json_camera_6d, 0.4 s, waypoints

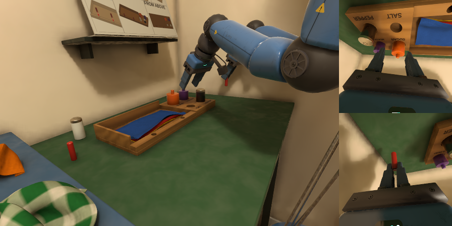R 273 -179 871, -33 71 62, -67 28 -69, 13. L 77 -114 699, -29 63 72, -81 24 -53, 53. Base. Camera 249, -6 -94 -33
{"right": {"position": [0.273, -0.179, 0.871], "rotation": [0.660, 0.645, -0.386, -0.673, 0.279, -0.685], "gripper": 0.013}, "left": {"position": [0.077, -0.114, 0.699], "rotation": [0.510, 0.741, -0.437, -0.810, 0.243, -0.533], "gripper": 0.053}, "base": [0.000, 0.000, 0.000]}

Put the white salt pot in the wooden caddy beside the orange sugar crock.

{"right": {"position": [0.273, -0.179, 0.871], "rotation": [0.660, 0.645, -0.386, -0.673, 0.279, -0.685], "gripper": 0.008}, "left": {"position": [-0.055, -0.077, 0.609], "rotation": [0.597, 0.713, -0.367, -0.716, 0.267, -0.645], "gripper": 0.050}, "base": [0.000, 0.000, 0.000]}
